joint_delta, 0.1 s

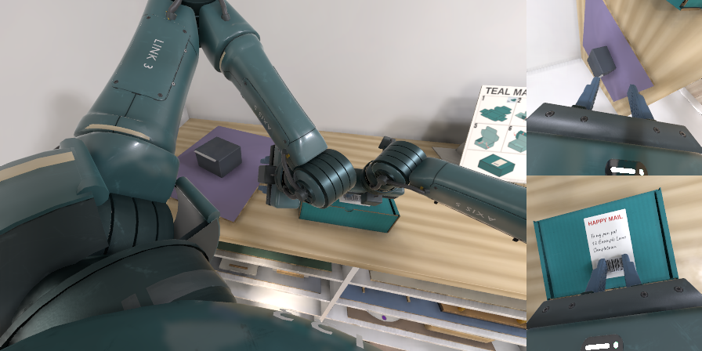R joints 90 -4 -99 76 -112 61 51, 518 162 89, 42 29 -86, 59 -81 2, 27. L joints 130 35 -135 141 -96 106 55, 326 311 175, 23 77 -59, -51 -42 -75, 50. Torso joints 378. Base. Head 47 41. Camera 87 61 474, 51 55 -66, 73 -68 0

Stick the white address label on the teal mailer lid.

R495500497498498497500501 L499500499499499499499500 B500500500
